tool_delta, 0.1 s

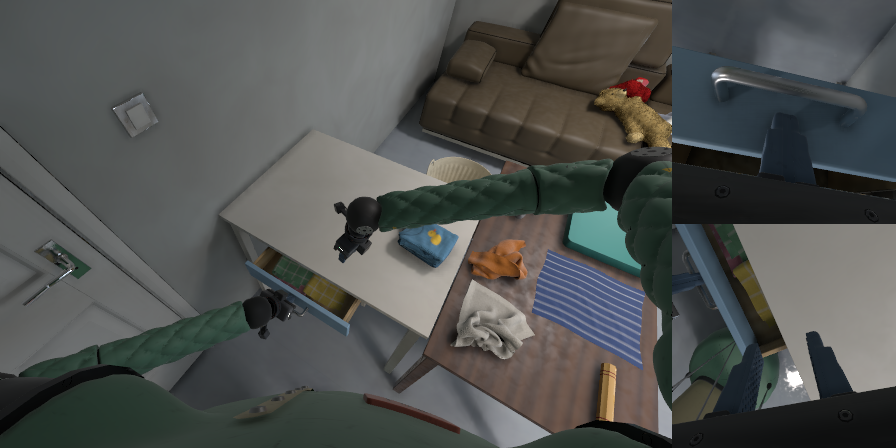R 36 748 444, -15 98 9, 67 3 74, 40. L -156 972 393, 32 80 50, -85 0 53, 0. Base. Head 6 53. Camera 1688, 0 81 59, 100 0 0

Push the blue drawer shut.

R500500500 L474500518500496500500 B500500500
